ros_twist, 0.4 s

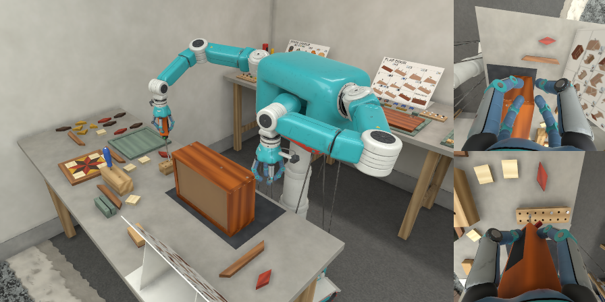R 455 -472 235, 0 -2 -100, -81 58 -1, 35, tips 0 -23 122, 24 0 122, 0 25 123, -24 0 122. L 381 244 350, 1 0 -100, 46 89 0, 30, tips 0 22 123, 21 0 123, 0 -21 123, -21 0 123. Base. Camera 922 893 967, -44 -73 -52, -85 53 -2

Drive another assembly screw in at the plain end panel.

right_twist: {linear: {x: 0.025, y: -0.009, z: 0.015}, angular: {x: 0.02, y: -0.06, z: -0.01}}
right_gripper: {position: 0.020}
right_thumb: {thumb_x: 0.000, thumb_y: 0.000, thumb_z: 0.000}
right_index: {index_x: 0.000, index_y: 0.000, index_z: 0.000}
right_middle: {middle_x: 0.000, middle_y: 0.000, middle_z: 0.000}
right_ring: {ring_x: 0.000, ring_y: 0.000, ring_z: 0.000}
left_twist: {linear: {x: 0.002, y: 0.000, z: -0.001}, angular: {x: 0.00, y: 0.00, z: 0.00}}
left_gripper: {position: 0.030}
left_thumb: {thumb_x: 0.000, thumb_y: 0.000, thumb_z: 0.000}
left_index: {index_x: 0.000, index_y: 0.000, index_z: 0.000}
left_middle: {middle_x: 0.000, middle_y: 0.000, middle_z: 0.000}
left_ring: {ring_x: 0.000, ring_y: 0.000, ring_z: 0.000}
cmd_vel: {linear: {x: 0.000, y: 0.000}, angular: {z: 0.000}}
